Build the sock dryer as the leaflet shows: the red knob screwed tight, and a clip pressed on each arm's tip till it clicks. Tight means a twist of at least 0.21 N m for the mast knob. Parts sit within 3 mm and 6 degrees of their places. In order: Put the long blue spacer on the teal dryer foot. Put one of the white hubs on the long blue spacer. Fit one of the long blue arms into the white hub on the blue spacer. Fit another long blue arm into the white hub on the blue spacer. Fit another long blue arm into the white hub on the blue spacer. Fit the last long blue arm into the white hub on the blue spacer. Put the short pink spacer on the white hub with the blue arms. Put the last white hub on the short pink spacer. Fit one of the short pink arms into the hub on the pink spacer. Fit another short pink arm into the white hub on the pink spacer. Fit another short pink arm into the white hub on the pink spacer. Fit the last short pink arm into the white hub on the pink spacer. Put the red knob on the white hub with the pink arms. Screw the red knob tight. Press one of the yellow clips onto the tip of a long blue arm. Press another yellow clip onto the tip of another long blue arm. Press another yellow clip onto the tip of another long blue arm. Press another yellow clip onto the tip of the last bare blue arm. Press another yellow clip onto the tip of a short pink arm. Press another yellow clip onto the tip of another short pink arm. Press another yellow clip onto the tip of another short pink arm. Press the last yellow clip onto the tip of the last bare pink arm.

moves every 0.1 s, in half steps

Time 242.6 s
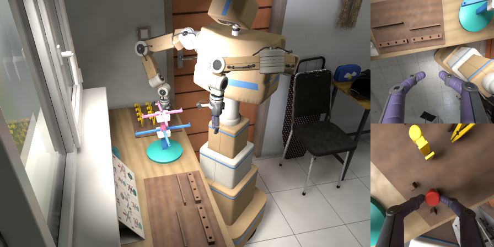C534 R467783667500600500538500593029t500478646i500523647e440669693 L533706542499600500489500599028t500522646i500478647e581618525

R501498501t500516494i500476490
Rt500526488i500462480
R501494501t500529485i500458476
R503482500t500530484i500457475
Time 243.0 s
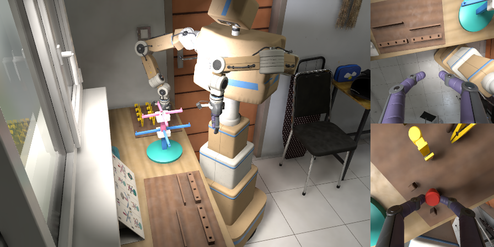C534 R467783668500600500538500593025t500480645i500521646e440669693 L533706542499600500489500599028t500522646i500478647e581618525

R503470500
R503460500t500530485i500456474
R500452500i500455473
R493440496500496500500t500531484i500454472
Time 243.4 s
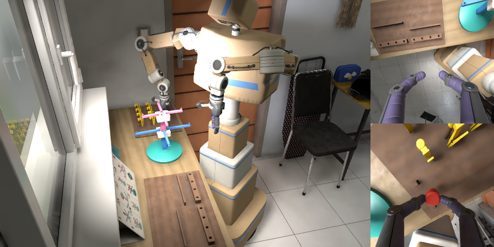C534 R466774667500600500537500593025t500480645i500521646e440664697 L533706542499600500489500599028t500522646i500478647e581618525

R482430490500490500500
R463420480501480499500
R447412468501470499500
R437410458501460501500
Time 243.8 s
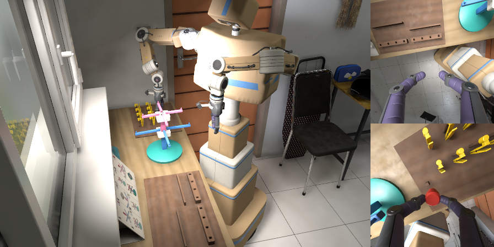C534 R458757662500600499521501598024t500480645i500521646e441655703 L533706542499600500489500599028t500522646i500478647e581618525

R434412450501452501500
R439416443503442500500
R444416434503434500500
R457418427501426501500e473476440
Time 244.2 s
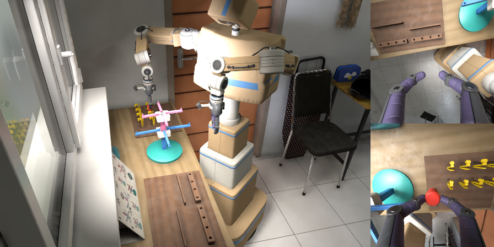C534 R445740650500600500479500598024t500480645i500521646e439650700 L533706542499600500489500599028t500522646i500478647e581618525

R470416418500416500500e471470427
R488422416500412500500e474456419 Le499500501
R507428418501410499500e480440411
R525436423501412501500e488426408
